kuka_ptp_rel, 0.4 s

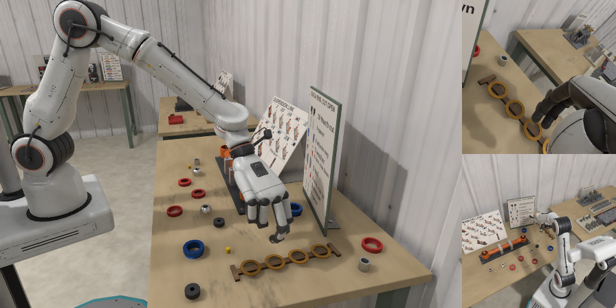R joints 33 24 107 -63 46 83, 517 -407 83, 0 2 -100, 0 -100 -2, 60, tips 21 26 176, 34 107 178, 9 108 178, -14 57 94, -30 56 84. Torso joints 529. Base. Camera 115 -902 549, 48 79 -38, 85 -53 -3

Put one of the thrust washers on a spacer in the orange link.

PTP_REL {A1 3.69, A2 4.04, A3 -4.50, A4 0.21, A5 3.38, A6 1.33}
GRIP(61.1)
